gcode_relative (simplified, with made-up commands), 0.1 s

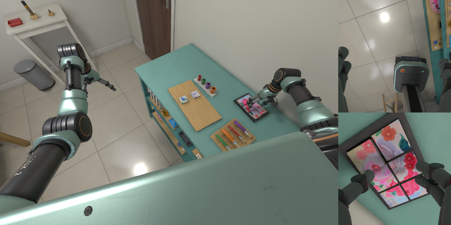R 405 -638 62, 0 0 -100, 21 98 0, 60, tips 0 -39 146, 12 38 147, -12 38 146. L 656 236 161, 0 0 -100, 0 -100 0, 126, tips 0 75 145, 12 -74 147, -12 -74 147. Base. Camera 119 -18 727, 48 -12 -87, -25 -97 0

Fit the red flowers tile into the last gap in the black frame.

T1 G91 G1 X-4.5 Y-8.0 Z-0.1 A0.0 B0.0 C-10.5 S60.3
